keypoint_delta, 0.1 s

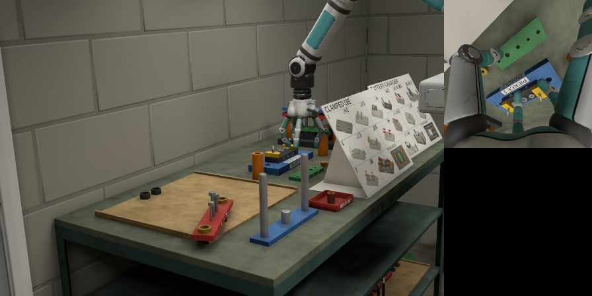R 253 433 1836, 0 100 0, -81 0 59, 80, tips 0 -51 147, 113 -37 129, 27 38 147, -27 38 147, -113 -37 129. Base. Camera 544, -1 23 97, 100 4 0

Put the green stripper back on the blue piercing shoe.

R507523485497499503504500497t500503500i500500500m499499500r500500500l500500500 B500500500
